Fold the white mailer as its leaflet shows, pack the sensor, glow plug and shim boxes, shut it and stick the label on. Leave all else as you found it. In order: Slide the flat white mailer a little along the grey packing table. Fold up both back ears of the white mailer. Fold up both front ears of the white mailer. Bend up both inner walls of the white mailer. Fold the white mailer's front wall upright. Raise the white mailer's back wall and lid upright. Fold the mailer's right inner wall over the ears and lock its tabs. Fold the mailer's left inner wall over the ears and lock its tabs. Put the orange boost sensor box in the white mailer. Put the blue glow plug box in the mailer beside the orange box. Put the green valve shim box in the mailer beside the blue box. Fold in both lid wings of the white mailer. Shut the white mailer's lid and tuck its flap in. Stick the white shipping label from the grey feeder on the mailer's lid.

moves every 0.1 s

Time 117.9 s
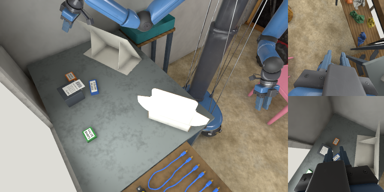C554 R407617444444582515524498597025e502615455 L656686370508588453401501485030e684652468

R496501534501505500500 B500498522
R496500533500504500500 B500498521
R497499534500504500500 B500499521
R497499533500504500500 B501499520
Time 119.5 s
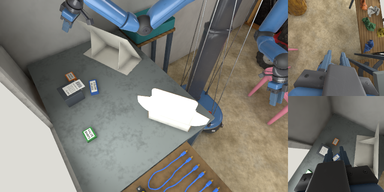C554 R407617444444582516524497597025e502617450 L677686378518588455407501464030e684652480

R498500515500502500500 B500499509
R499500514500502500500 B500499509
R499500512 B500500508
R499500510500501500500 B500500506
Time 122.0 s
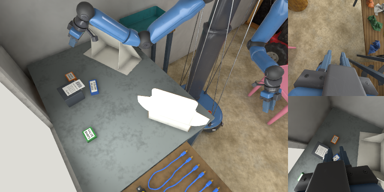C554 R407640444445582516524497597025e503639449 L681709380520588456408501461030e684673483

R500519500e499519500 L501519500e500520500
R500519501e500519500 L500519500e500520500
R500520501e500520500 L500520500e500520500
R500519500e500520500 L500520500e500520500
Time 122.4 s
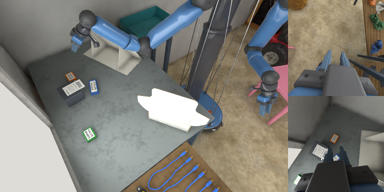C554 R407649444445582516524497597025e503648449 L681718380519588456408501461030e684682483

R500518500e500519500 L500519500e500520500
R500519500e500520500 L500519500e500520500
R501520500e500520500 L500519500e500520500
R501519500e500520500 L500519500e500520500
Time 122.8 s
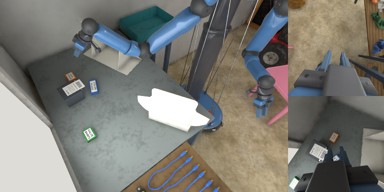C554 R407658444445582516524497597025e503656449 L681726380520588456408501461030e684691483

R500519500e500520500 L500519500e500520500
R500520500e500520500 L500520500e500520500
R500519500e500519500 L500519500e500520500
R500519500e500519500 L500519500e500520500
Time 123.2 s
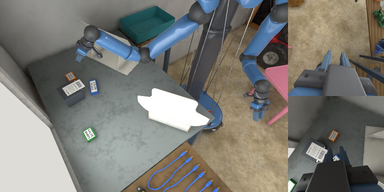C554 R407667444445582516524497597025e503665449 L681735380520588456408501461030e684699483

R500519500e500519500 L500519500e500520500
R500520500e500520500 L500521500e500520500
R500519500e500520500 L500520500e500520500
R500520500e500520500 L500520501e500520500
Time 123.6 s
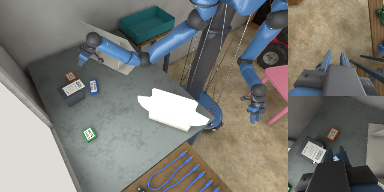C554 R407676444445582516524497597025e503674449 L681744380520588456408501461030e684708483

R500520500e500520500 L500520500e500520500
R500519500e500520500 L500519500e500520500
R500518500e500519500 L500518500e500520500
R501516500e499519500 L500516500e500520500
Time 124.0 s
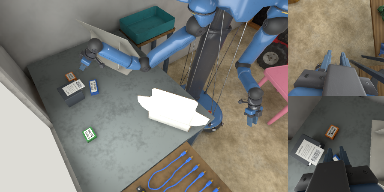C554 R407685444445582516524497597025e503683449 L681753380520588456408501461030e684717483

R501513500e498517500 L501513500e500520499
R500509500e498512500 L501509500e500514499
R500505501 L500505500e500506500
hold
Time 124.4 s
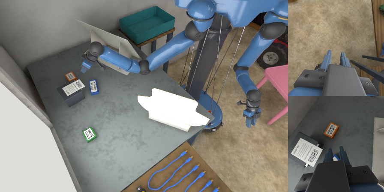C554 R407689444445582516524497597025e502688449 L681757380519588456408501461030e684724482

hold
R500500500
hold
hold
R490503502500498502497
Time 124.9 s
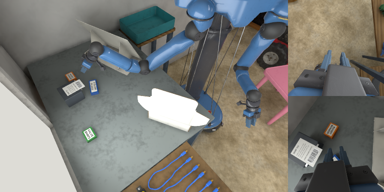C554 R407689444444581516524497597025e502688449 L681757380519588456408501461030e684723483

R479505505500497503495
R469507508500495504500
R463509510499494506500
R462511509499494507497
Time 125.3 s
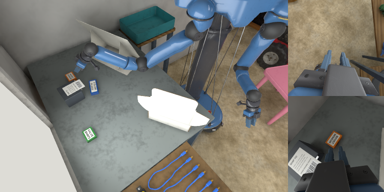C554 R392693448438577511517499599016e499685452 L681757380519588456408501461030e684723483

R463510508500494506500
R468513503500496504500
R474516499
R481516497500499501500
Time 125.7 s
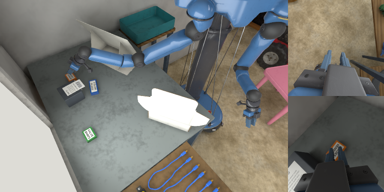C554 R379699449434575508512500599017e495678454 L681757380519588456408501461030e684723483

R486513497
R493513498
R498513499
R500512500
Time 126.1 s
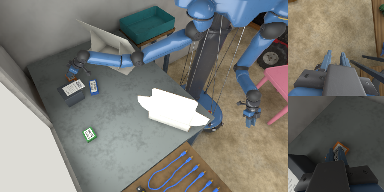C554 R376705448434574508512500599017e493675454 L681757380519588456408501461030e684723483

R501509501
R504505502500500499500
R508504503500500497500
R515504505499500495500
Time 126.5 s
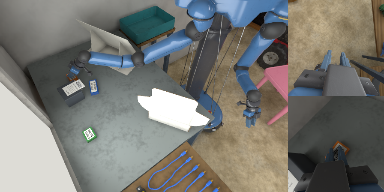C554 R379706449435576507511500599017e494677454 L681758380519588456408501461030e684723483

R521504507499500493500
R526505509499500490500
R530505510499500489500
R532505511499500489500
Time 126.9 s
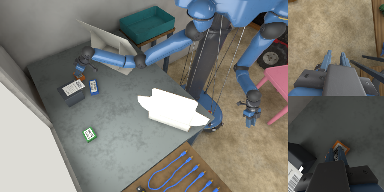C554 R390707453445583506511500599017e497682456 L681758380519588456408501461030e684723483

R531505511499500489500
R528505510499500489500
R524505508499501490500
R517504506499501493500
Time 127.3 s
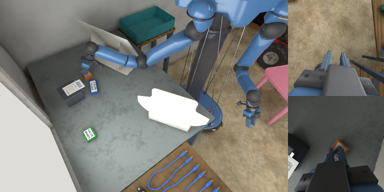C554 R400707456456590505512500599017e499686459 L681758380519588456408501461030e684723483

R511503504500500495500
R506498503
R503491502500500499509
R501483500500501500500
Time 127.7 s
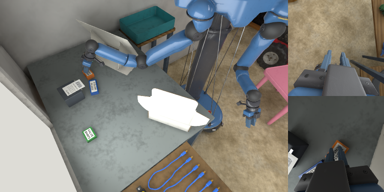C554 R403705457459591505512500599017e499686459 L681757380520588456408501461030e684723483

R501481500500503500525
R501483500500511500500
R502488501500520500521
R502493501500526500500
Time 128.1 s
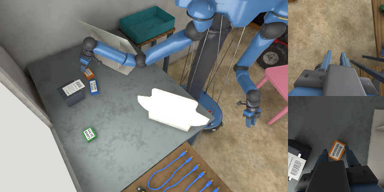C554 R404698458461591514533500594056e497683457 L681757380519588456408501461030e684723483

R503497500500529500514
R504499500500531500500
R504499500500530500507
R503499500500524500500
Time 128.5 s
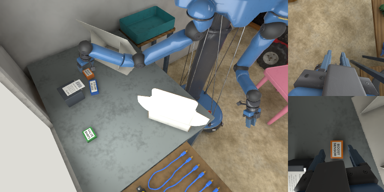C554 R406698458471591529571500570076e495678452 L681758380519588456408501461030e684723483

R503499500500517500500
R502500500500509500500
hold
hold
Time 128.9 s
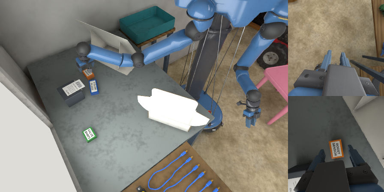C554 R406698457475591532579500561076e494675451 L681758380520588456408501461030e684723483

R498514501500500500500
R497527501
R498530500
R499527500
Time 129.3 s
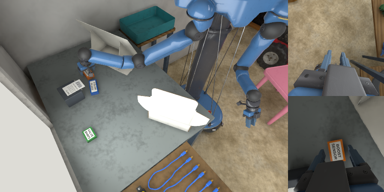C554 R405708458475591533579500561076e495678451 L681757380520588456408501461030e684723483

R500520500
R501512500499500500494
R501507500
R500504500500500500500
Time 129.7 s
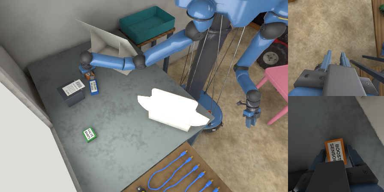C554 R405714458475591532579500561070e496680452 L681758380519588456408501461030e684723483

hold
hold
R500499500500500500479
hold
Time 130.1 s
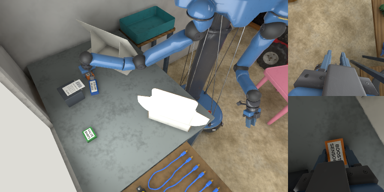C554 R405714458475591532579500561056e496680451 L681758380520588456408501461030e684723483

hold
hold
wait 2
R500498500 L500498500
R500495500e500495500 L500495500e500495500
